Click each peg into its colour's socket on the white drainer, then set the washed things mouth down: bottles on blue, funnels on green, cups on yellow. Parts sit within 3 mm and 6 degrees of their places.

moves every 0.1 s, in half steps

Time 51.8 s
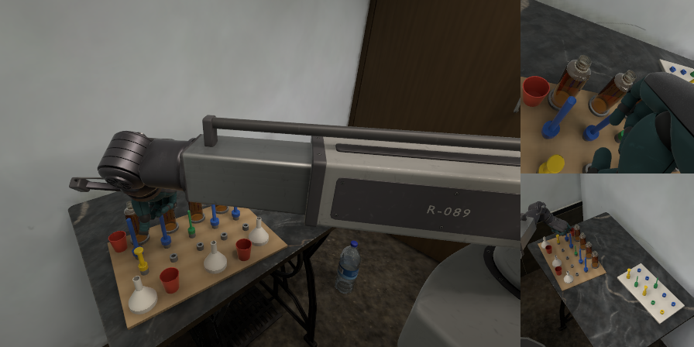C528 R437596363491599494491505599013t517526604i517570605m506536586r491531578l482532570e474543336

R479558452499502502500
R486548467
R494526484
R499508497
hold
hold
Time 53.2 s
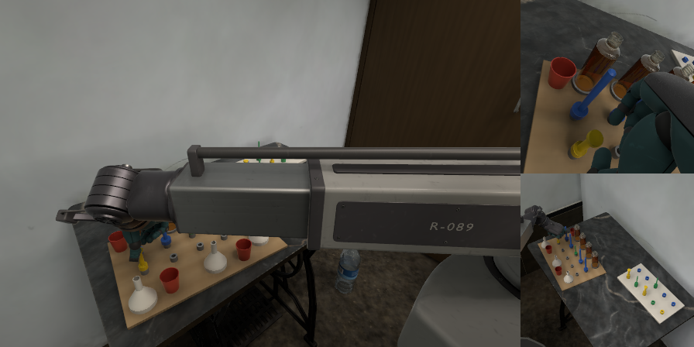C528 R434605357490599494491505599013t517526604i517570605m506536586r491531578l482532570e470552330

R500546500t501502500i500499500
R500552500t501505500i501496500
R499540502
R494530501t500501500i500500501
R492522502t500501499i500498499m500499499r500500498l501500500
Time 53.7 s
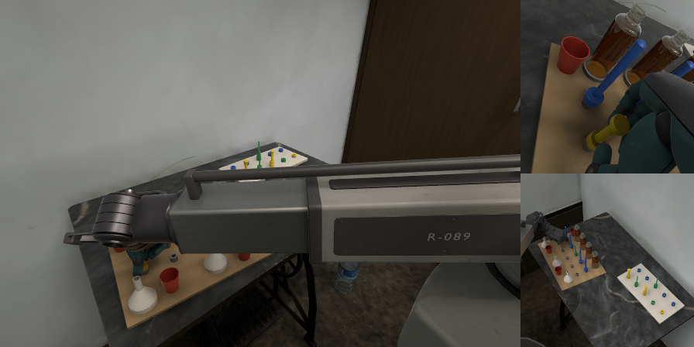C528 R433616357490599494491505599007t518529604i518567605m506536586r491531578l482532570e469561329

R494514501t500498500i500499500m500500501r499500500l500500501
Rt500502500i500498499m500500501r500500501
Rt500501500i500498500m501500500r500500499l501500500
Rt500501500i500499500m500501500r500500499l501500501
Rt500503500i500496500
Rt500504500i501496499
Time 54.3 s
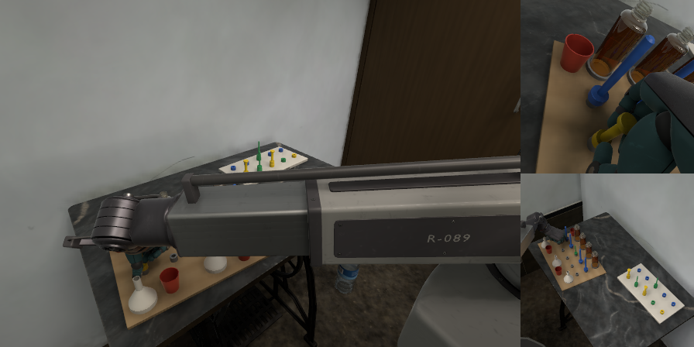C528 R432618357490599494491505599003t518532604i518563605m506536587r491531578l482532570e469563329

Ri501495499
Rt500503500i501495499
Rt500502500i500496499
Rt500502500i500496499
Rt500499500i500499500
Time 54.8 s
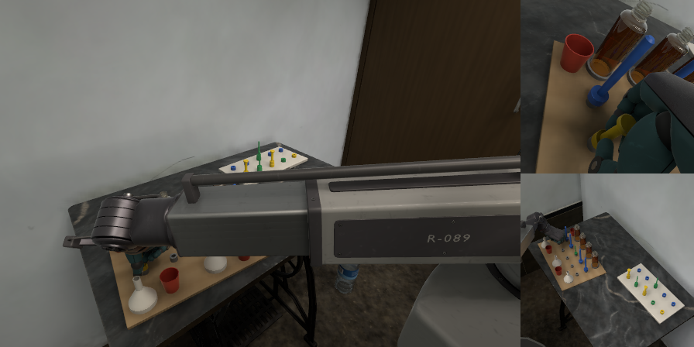C528 R432618357490599494491505599000t518535604i519558604m506537587r491531578l482532570e469563329

Rt500501499i500498499m500499498r500499498l501500499
Rt501503498i501496498m500498496r500499496l501499496
Rm501498496l502499496
Rt500505498i501495497m501498496r500499496l502499496
Rm500498496r500499496l502500496
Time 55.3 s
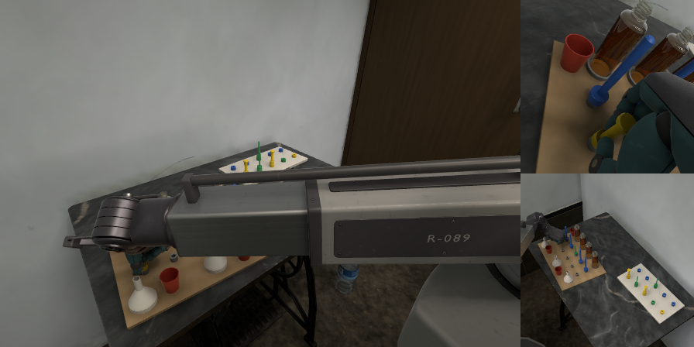C528 R432618357490599494491505599000t518537603i519557603m507534582r491530574l483531565e469563329

Rm500498496r500499496l501499496
Rm500499496r500499496l501499496
R499494502m500499496r500499496l501500496
R499474502m500499496r500499496
R501450503m500499496r500499496
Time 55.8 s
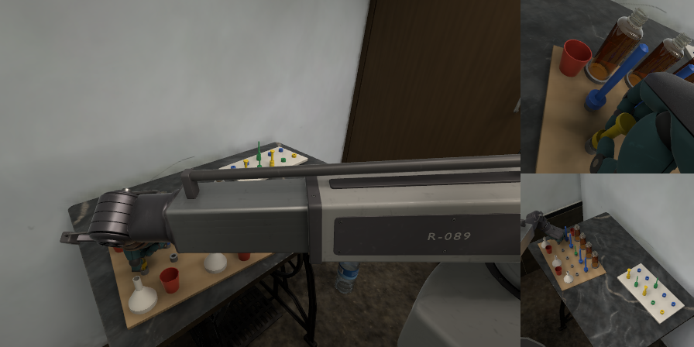C528 R432614357490599494491505599000t518537604i519557603m507532576r492529569l484530559e468561329

R504426505m500499496r500499496l500500498
R508408510
R523412534m500500497r500500496l500501499
R540424560
R551440579499498502500
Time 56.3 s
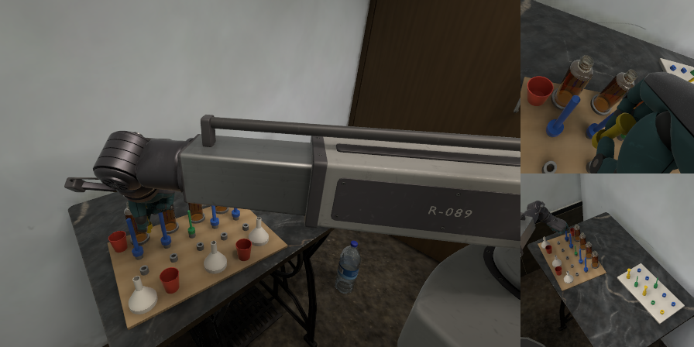C528 R438592365490599494491505599000t518537604i519557603m507532571r492528565l483531557e473543335

R557454585500496500500
R559468592
R562480596500498500500
R563488594500498500500
R563490594500496500500
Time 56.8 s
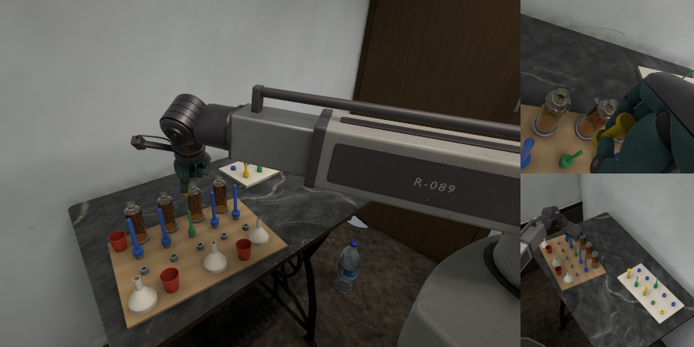C528 R455585389490599493488506599000t518537604i519557603m507532571r492528565l483531556e489536355

R563490594
R563488597503498499500
R563488594503498499500
R563492594500498500500
R563502594500498500500
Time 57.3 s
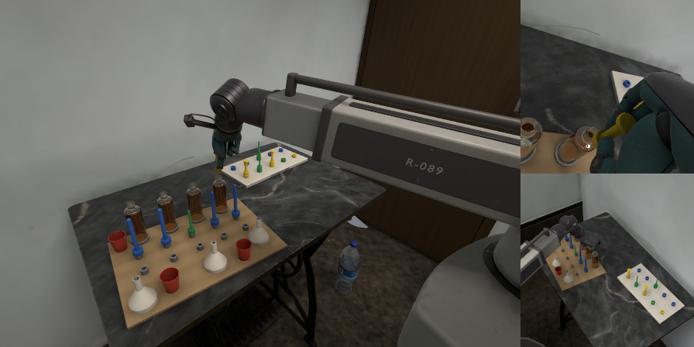C528 R472583415490599493485506599000t518537604i519557603m507532571r492528565l483531556e504534376

R563510594501496498500
R563516594
R561520593500498500500
R561522593502498501500
R563522594502498501500
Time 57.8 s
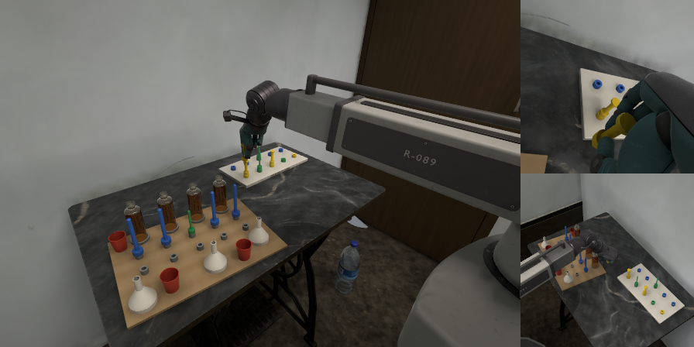C528 R488588440491599493482505598000t518537604i519557603m507532571r492528565l483531557e518538397

R562522591500498500500
R562520591501498498500
R563520594501496498500
R563522594
R561522593502498501500
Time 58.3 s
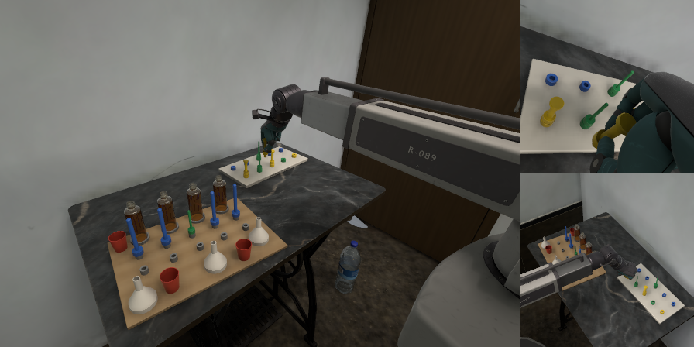C528 R505594465491599492479506598000t518537604i519557603m507532571r492528565l483531557e531542419

R559520592502498501500
R561520593
R564522592501498498500
R564522592501496498500
R561520593
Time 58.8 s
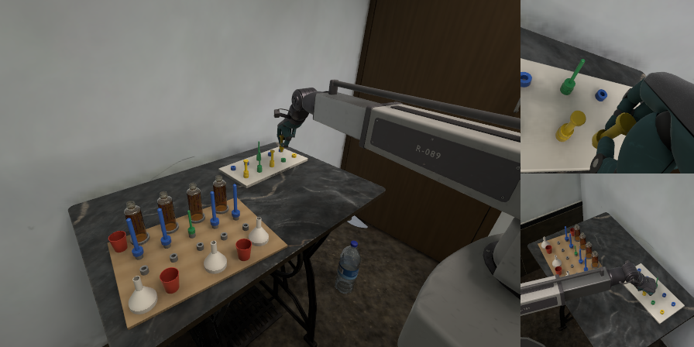C528 R522600490492599492476506597000t518537604i519557603m507532571r492528565l483531557e545547442

R561520593502498501500
R561522590502498501500
R554526578500498500500
R544530565501498498500
R527536542
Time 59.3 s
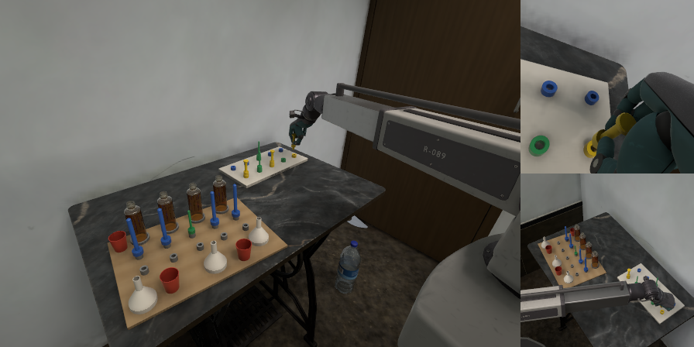C528 R536607510492599492474505597000t518537604i519557603m507532571r492528565l483531557e557553463

R513536520
R506524506
R502508501500500500500
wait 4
R500500500
hold
hold
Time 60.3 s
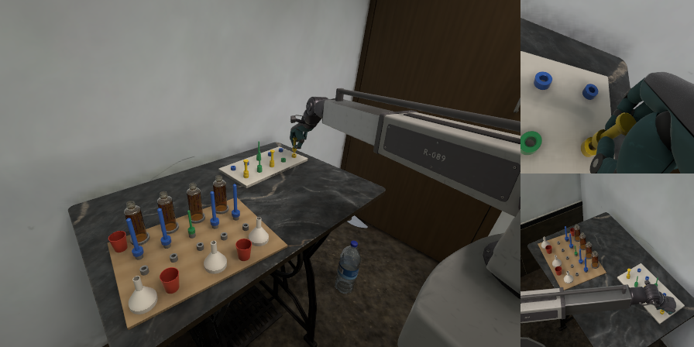C528 R537611512492599492474505596000t518537604i519557603m507532571r492528565l483531557e558558465

R502504501497500505500
R502506501495500508500
R502506501
R500506500
R500510500
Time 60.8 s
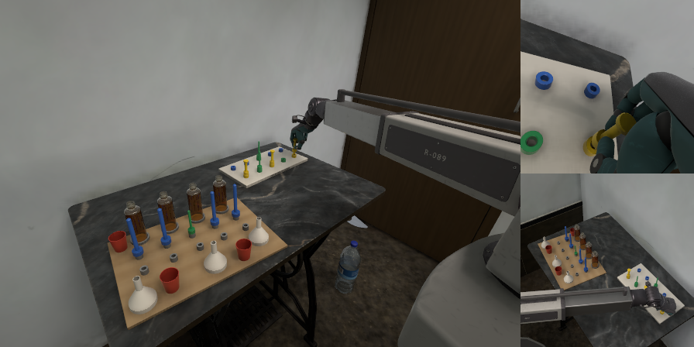C528 R537612512488599490474507596000t518537604i519557603m507532571r492528565l483531557e560559466

R500512500
R500512500
R500512500
R500510500
hold
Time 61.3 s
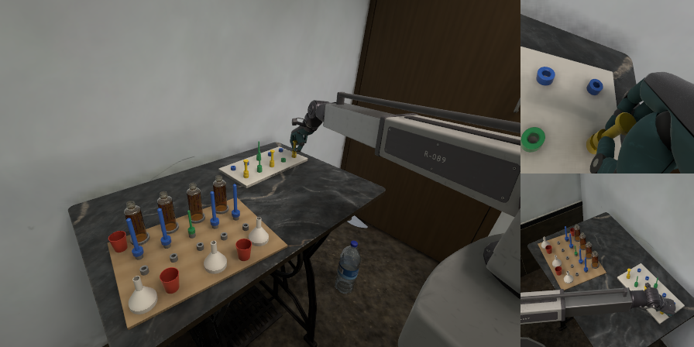C528 R537615511488599490474506596000t518537603i519557603m507532571r492528565l483531557e560561466

hold
R502514501t500504498i501494498m500501499r500501498
R502522501t500505497
R499526502
R499530502r500500498
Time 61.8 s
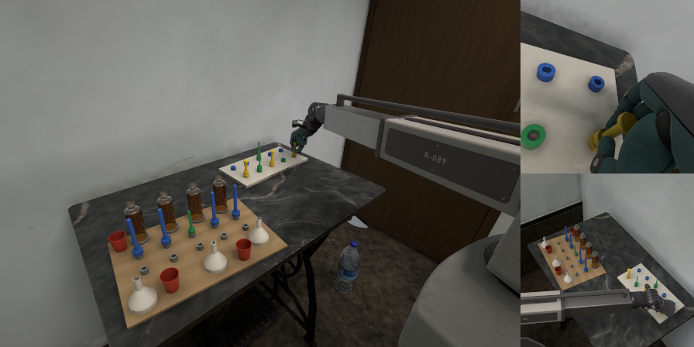C528 R537617512488599491474506596000t517538602i519557603m507533570r492529565l483531556e560563466

R500524500t501504498i501493497
Rt501503499i501495498
R500514500t500501500i500498500r500500499l500500501
R500504500t500499500i500500501r500500501l500500501
R500500500i500501501l501500500
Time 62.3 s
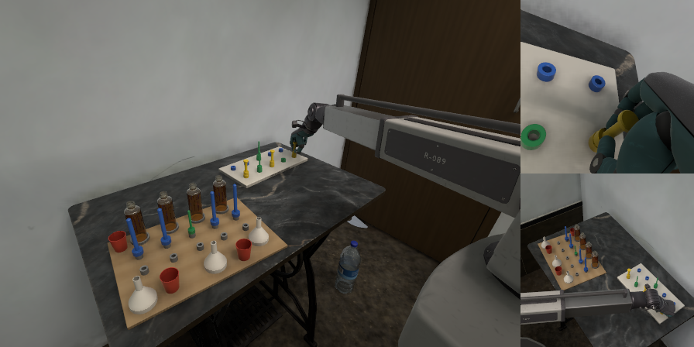C528 R537617512488599490474506596000t518537602i519558602m507533570r492529565l483531557e560563466

R500496500t500498500l501500500
R500494500i500501500r500500499
R502494501t500497501i499503501r500500499
Rt500493502i499507502m500500505r500500503l500499503
Rt499491501i498510502m500499507r499501506l499500508
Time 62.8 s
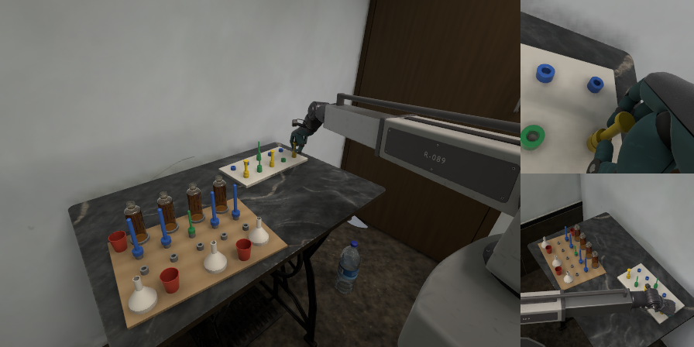C528 R537616512488599490474507596002t518531604i518564604m507533573r492528567l483531558e560562466

Rm500500509l499500506
Ri499504501m499503510l499502507
R502498501m499503508r500501503l500501506
R506488502m500501503r500501503l500501506
R509472504t500502501i500498500m500502504r500502505l500501506
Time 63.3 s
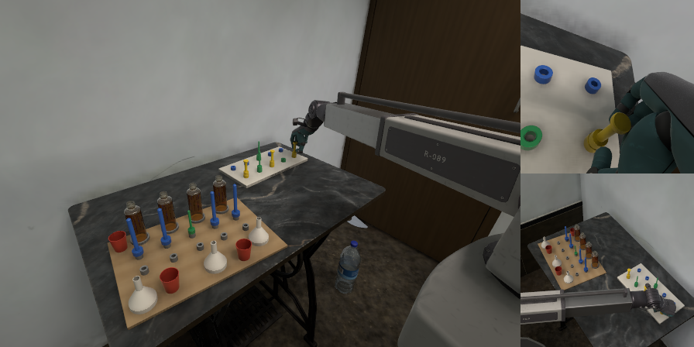C528 R538614512488599490474506596011t517526603i517570606m506534584r492530575l482532568e561561466

R507444500i500499500
R498422492t501503500i501496499m500501501r500500501l500500501
R481430464t501500500i500498500m500501501r500500501l500500501
R463454433499502497500i500499500
R453476412501502496500t500502499i500497499m499500500r500500499l501500500
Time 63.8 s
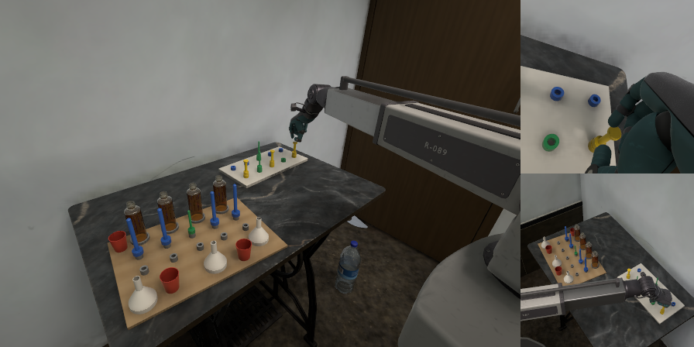C528 R533598502489599491475507597009t518528604i518567605m506536586r492532578l482532570e558547459

R451486408501502496500t499500500i500498500m500500501r499500500l501500501
R451492408t500501500i500499500
R451494408499502497500t500503499i500497498m500500499r500499498l500500499
R451494408501502496500t500501500i500500499m500501500r500500499l500501500
R451492408
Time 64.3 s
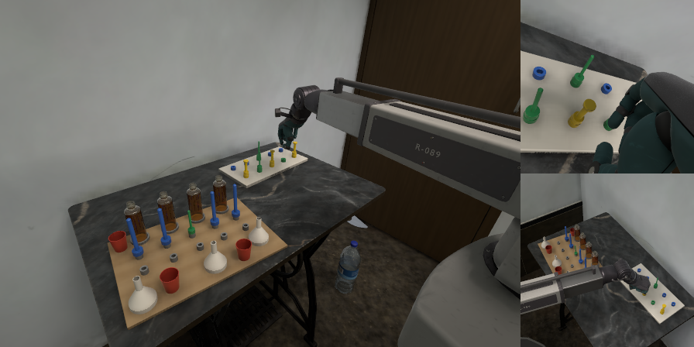C528 R520596476493599492477506597005t517531603i518565604m506536586r491531578l481532570e545545434

R451492408499502497500i500501501m500500501
R451492408501502496500
R449494409
R449494409499502497500
R451492408499502497500
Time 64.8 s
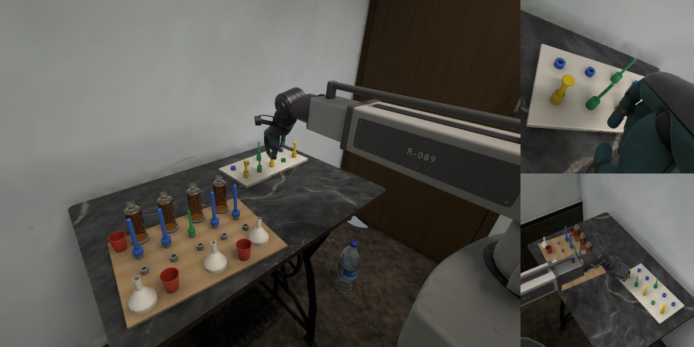C528 R506594451496600493479506598006t517530604i518565605m506536587r491532578l481533570e534543410

R451492408499502497500
R452492409499502497500
R451492408501502496500
R451492408
R449494409499502497500
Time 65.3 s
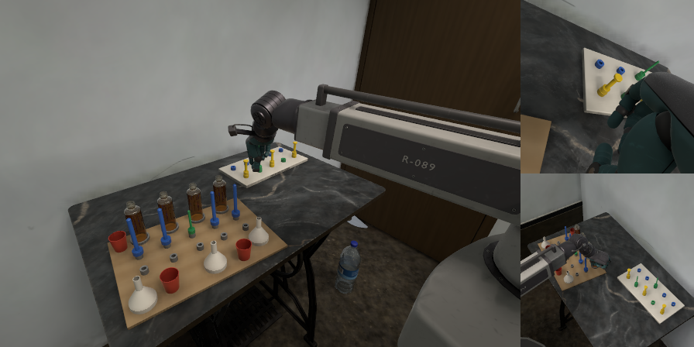C528 R492592425499600495481505598006t517530604i518565605m506536587r491532578l481533570e522541387

R452494413499502497500
R456496418499502497500
R465504434499500497500
R474510449
R486508474498500499500
